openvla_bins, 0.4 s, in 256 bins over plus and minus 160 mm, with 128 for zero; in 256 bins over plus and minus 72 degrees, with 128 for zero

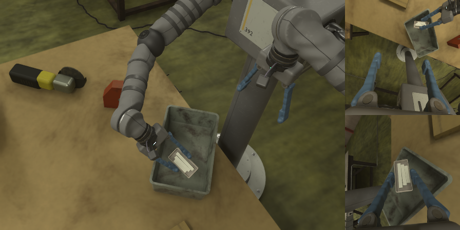R 27 154 1168, 65 54 53, -68 73 9, 46. L 240 -36 928, -8 59 80, -68 -62 39, 124. Camera 1898, 8 -59 -80

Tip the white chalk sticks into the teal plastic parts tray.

128 129 129 173 165 164 92 128 128 128 128 128 128 255
